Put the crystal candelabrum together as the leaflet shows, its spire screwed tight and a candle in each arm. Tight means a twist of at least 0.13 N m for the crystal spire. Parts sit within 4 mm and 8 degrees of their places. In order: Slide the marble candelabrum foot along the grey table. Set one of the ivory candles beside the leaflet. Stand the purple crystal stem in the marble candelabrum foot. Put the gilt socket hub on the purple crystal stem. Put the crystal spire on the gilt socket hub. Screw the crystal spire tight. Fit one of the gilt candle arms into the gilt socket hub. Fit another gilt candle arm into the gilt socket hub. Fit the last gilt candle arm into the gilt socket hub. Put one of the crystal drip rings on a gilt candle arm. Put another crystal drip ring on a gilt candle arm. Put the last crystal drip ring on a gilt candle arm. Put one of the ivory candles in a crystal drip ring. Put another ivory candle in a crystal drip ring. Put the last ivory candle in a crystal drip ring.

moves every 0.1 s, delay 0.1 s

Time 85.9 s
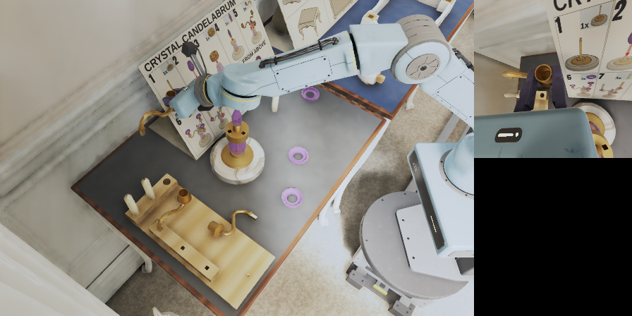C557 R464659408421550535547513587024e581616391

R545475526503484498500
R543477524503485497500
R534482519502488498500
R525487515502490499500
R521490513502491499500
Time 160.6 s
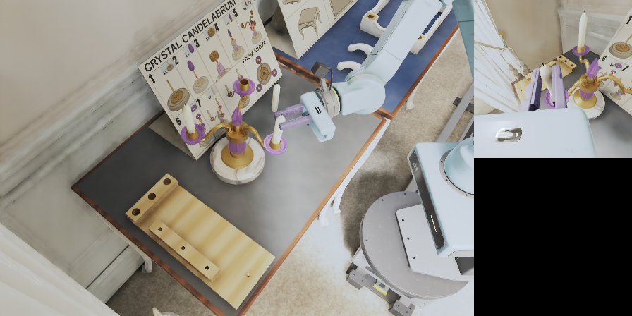C557 R519652381405505468468495595017e618605443

hold
R499501501500500500514
hold
hold
hold
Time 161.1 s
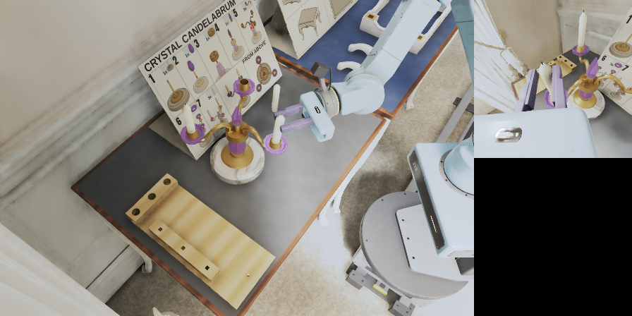C557 R519653381405505468468496595029e618606444

hold
R500500502e500504505
Re500505507
R499500502
hold
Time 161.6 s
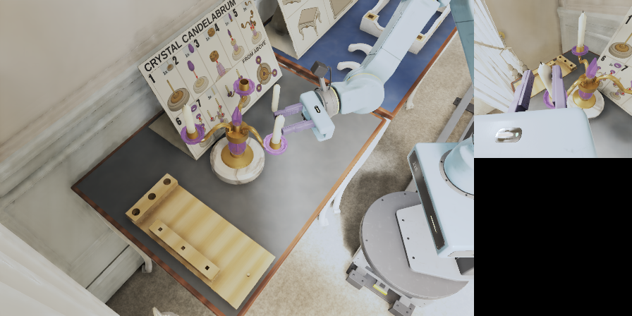C557 R519653382405505468468495595031e618607445

hold
hold
R500491500e505499502
R500481501500500499500e512495502
R501476507500502494500e523480490
R501478516501505488505e533468478
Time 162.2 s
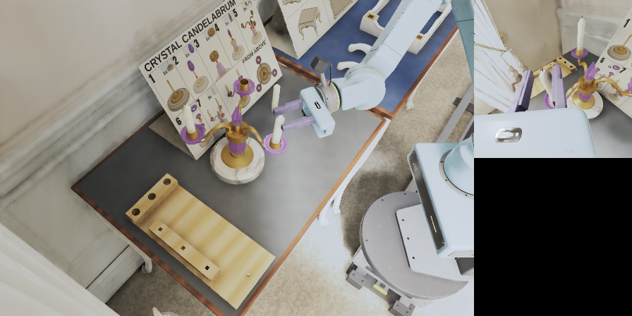C557 R519648382405507468468496595031e623603444

R503498530502507482500e533469475
R503522544502509477500
R504534552502509475500
R505536551502509476500
R505533547502508479500
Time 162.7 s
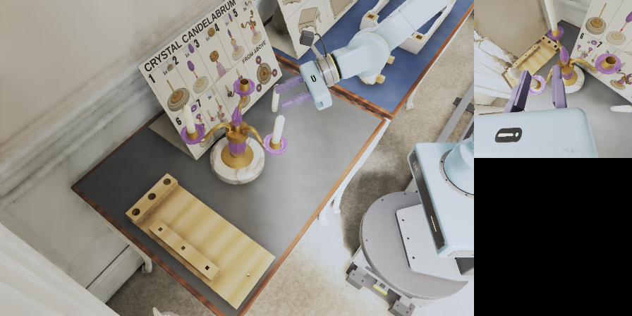C557 R521652400410539481480503598036e634593434

R505529539502507481500
R505527537502507483500
R504525535502506484500
R505524535501506484500
R505524534501506484500
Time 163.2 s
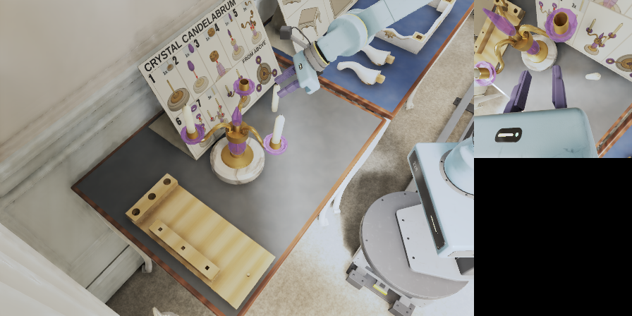C557 R524670425429571494496505600036e627589422

R505525534502507482500
R505526535502508481500
R506526533502507482500
R505526530502506485500
R503524523502504489500
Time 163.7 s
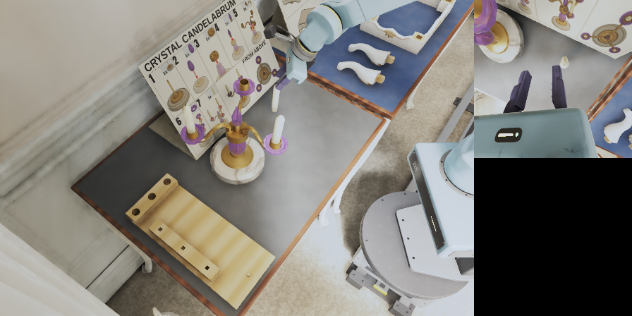C557 R527683443455590502509502600036e613594418

R502519513501502494500
R501512506
R500507502500501499500
R500503501
hold
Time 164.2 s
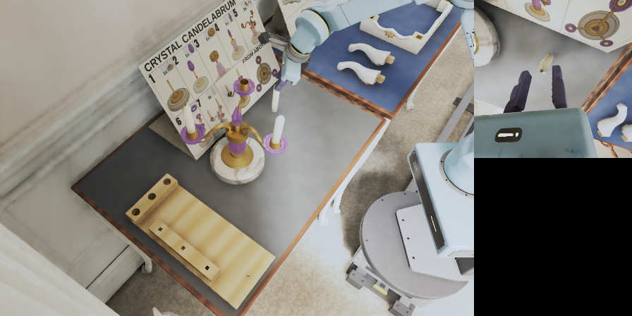C557 R528691448463593504513500599036e609598419

hold
R500500499
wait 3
R499509498
R497518497
R496522497
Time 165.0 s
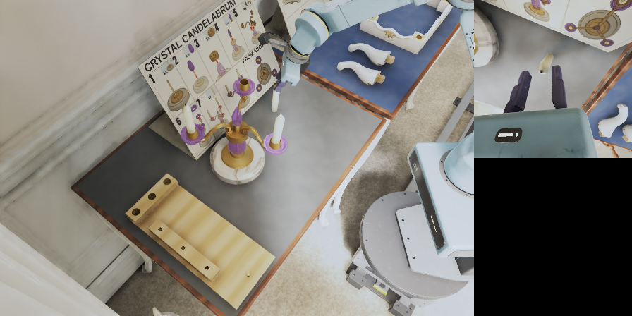C557 R528693447463593505513500599036e607599420

R497521498
R498516498
R498511498
hold
hold
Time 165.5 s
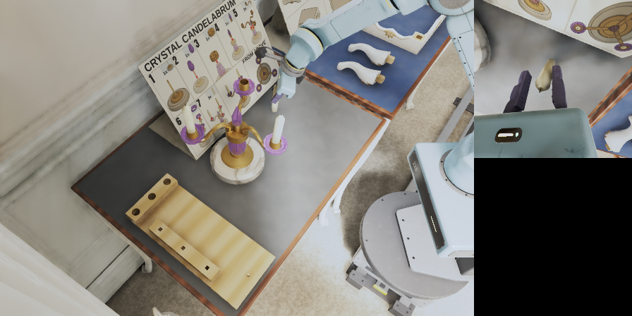C557 R526702446463593505513500599036e603602421

R500500500500500500464
hold
hold
hold
hold
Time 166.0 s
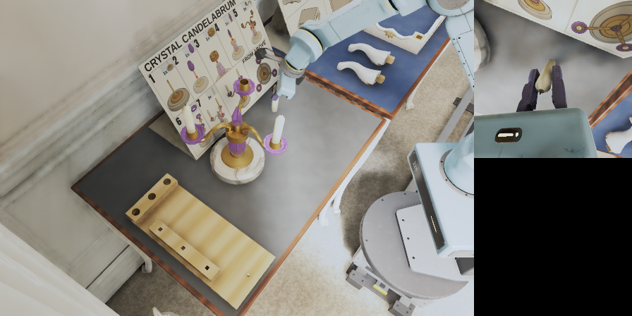C557 R526702446463593505513500599018e603602421

hold
hold
hold
R500491500
R500480500
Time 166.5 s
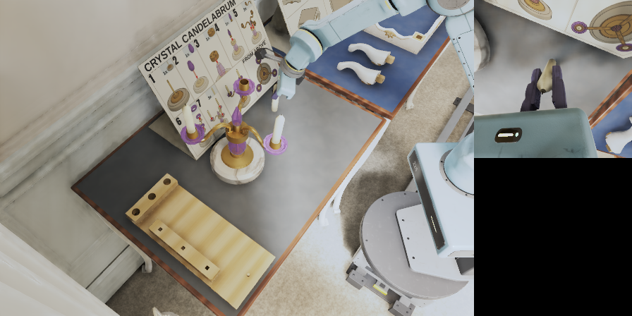C557 R526702446464593504513500599017e604602420

R500467500e515488495
R500458500
R500450500
R498447498
R493446495
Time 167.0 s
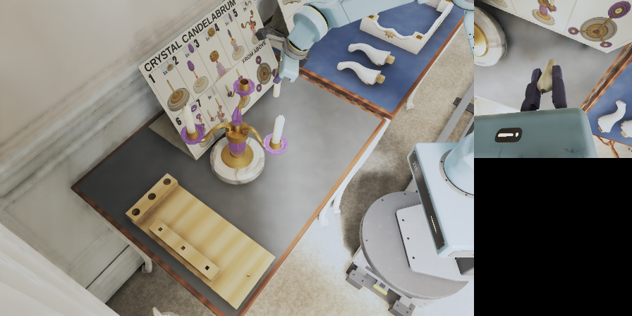C557 R526680446463593505513500599017e613594415

R488448490
R480453484500502500500
R474458479499504500500e490503491
R468465475498505500500
R467473474498504501500
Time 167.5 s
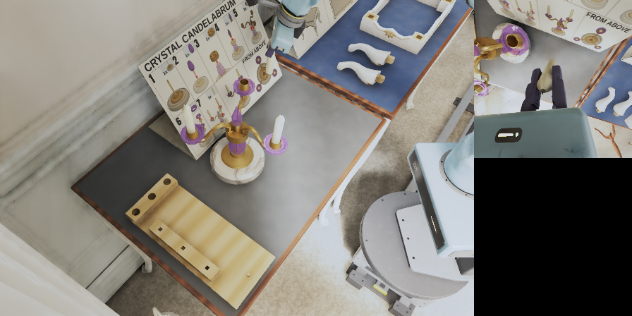C557 R516653438464593505517502599017e610594409

R469483475499503501500
R475492479499503500500
R484501487
R493507495
R498507500
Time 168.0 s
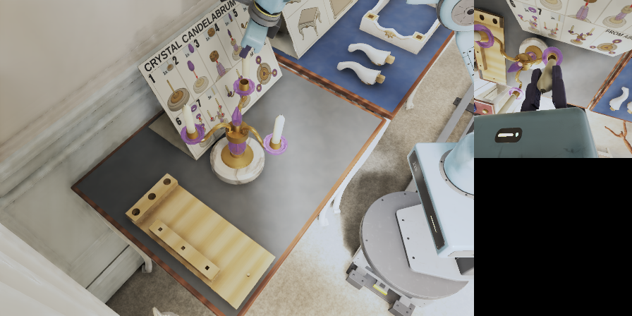C557 R503648428464593505522504598017e601599405

R500505500
hold
hold
hold
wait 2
R500505500
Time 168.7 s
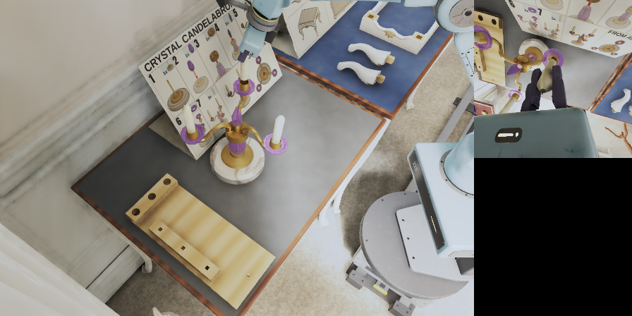C557 R503650428463593504521504598017e601599405

R500509501500500501500
R500510501
R501508500
R500509499
R500511499
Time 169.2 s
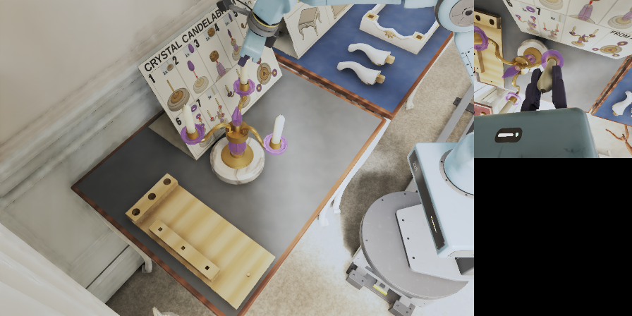C557 R503654428463593504521504598017e601599406

R500512500
R500511500
R500507500
hold
R500502500
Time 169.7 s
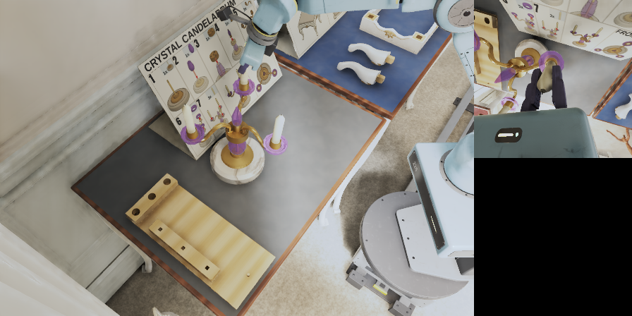C557 R503659428462593504521504598017e600600406

hold
hold
R500502500500500500514
hold
hold
hold
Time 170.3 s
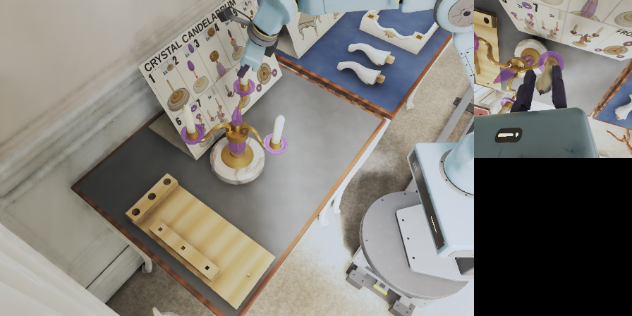C557 R503660428462593504521504598031e600600406

hold
R500499502
hold
R500500502
hold
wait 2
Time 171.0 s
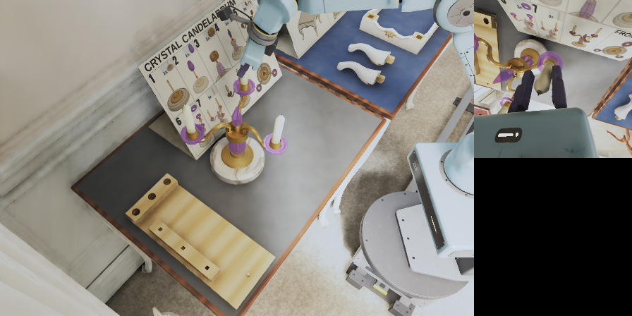C557 R503659428462593504522504598031e600600406

R500491500
R501480500
R505469499
R511463497500500499540
R525461494501501499540e524483495
